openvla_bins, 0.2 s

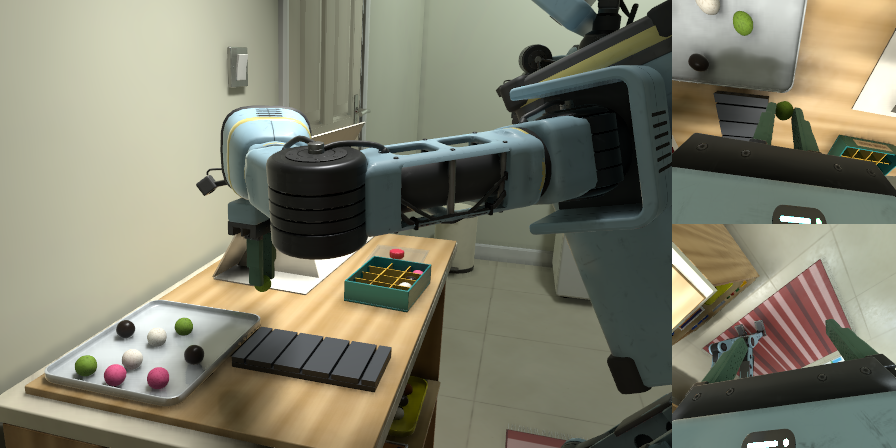R 467 -187 1486, -1 96 27, 63 -20 75, 110. L -112 76 922, -3 96 27, 40 -24 89, 23. Base. Camera 423, 2 -96 -27

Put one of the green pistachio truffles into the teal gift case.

128 128 128 128 128 128 255 161 123 141 128 128 128 43 128 128 128
